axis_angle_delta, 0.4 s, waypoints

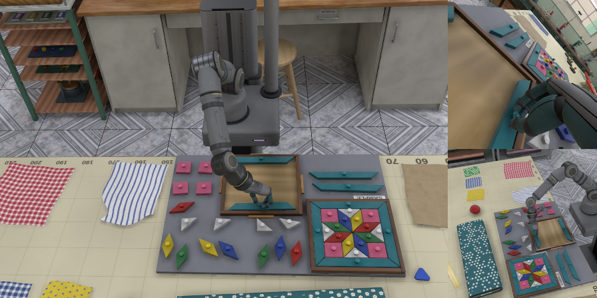R 506 125 41, -1 0 -100, 12 99 0, 7, tips 11 28 105, 20 48 106, 5 47 105. Base. Camera 1477 152 1270, -70 -9 -71, -6 100 -7

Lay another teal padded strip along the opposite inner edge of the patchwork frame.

position: 0.3 0.0 -0.3; rotation: -0.60 -0.76 0.25 0.1; gripper: 0.0; thumb: 0.0 0.2 -0.1; index: 0.0 -0.2 -0.1; middle: 0.0 -0.1 -0.1
base: 0.0 0.0 0.0
